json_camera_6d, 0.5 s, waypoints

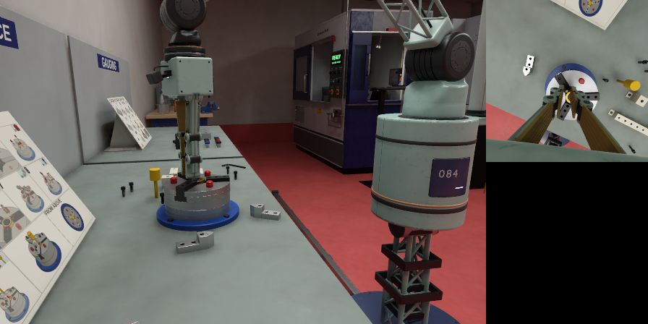R -123 10 769, 1 98 22, -48 -19 86, 18. Camera 307, -1 -98 -22
{"arm": {"position": [-0.123, 0.010, 0.769], "rotation": [-0.877, 0.116, -0.466, -0.480, -0.187, 0.857], "gripper": 0.018}}

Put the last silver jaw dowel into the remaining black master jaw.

{"arm": {"position": [-0.160, -0.031, 0.914], "rotation": [-0.989, 0.045, -0.142, -0.148, -0.216, 0.965], "gripper": 0.018}}
